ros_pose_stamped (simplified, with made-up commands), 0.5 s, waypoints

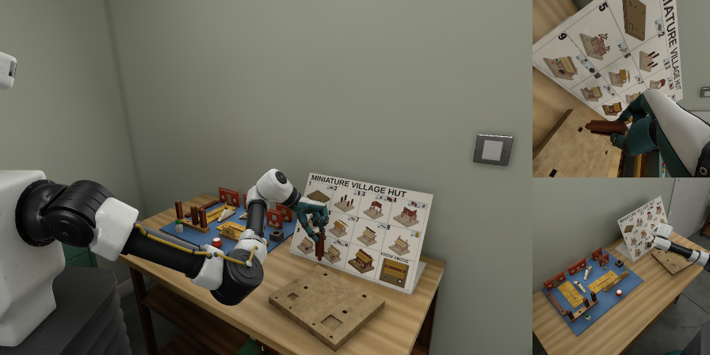R 412 -643 152, -33 -37 -87, 74 -67 0, 7, tips 15 31 125, 15 61 126, 7 45 64, -10 41 58, -21 41 52. Base. Camera -498 -606 665, 94 12 -33, 11 -99 -5
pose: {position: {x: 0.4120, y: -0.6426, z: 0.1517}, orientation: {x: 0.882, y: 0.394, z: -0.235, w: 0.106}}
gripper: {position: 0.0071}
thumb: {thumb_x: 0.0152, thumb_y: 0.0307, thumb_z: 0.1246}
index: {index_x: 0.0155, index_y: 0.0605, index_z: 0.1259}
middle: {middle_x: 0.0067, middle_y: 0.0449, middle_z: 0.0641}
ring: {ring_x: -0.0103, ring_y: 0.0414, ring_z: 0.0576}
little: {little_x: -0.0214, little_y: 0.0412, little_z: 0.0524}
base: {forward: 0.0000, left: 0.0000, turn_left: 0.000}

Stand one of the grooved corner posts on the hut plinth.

pose: {position: {x: 0.4123, y: -0.6406, z: 0.1529}, orientation: {x: 0.882, y: 0.394, z: -0.236, w: 0.106}}
gripper: {position: 0.0000}
thumb: {thumb_x: 0.0161, thumb_y: 0.0387, thumb_z: 0.1226}
index: {index_x: 0.0167, index_y: 0.0523, index_z: 0.1236}
middle: {middle_x: 0.0066, middle_y: 0.0443, middle_z: 0.0646}
ring: {ring_x: -0.0105, ring_y: 0.0417, ring_z: 0.0573}
little: {little_x: -0.0209, little_y: 0.0412, little_z: 0.0524}
base: {forward: -0.0117, left: -0.0218, turn_left: 0.000}
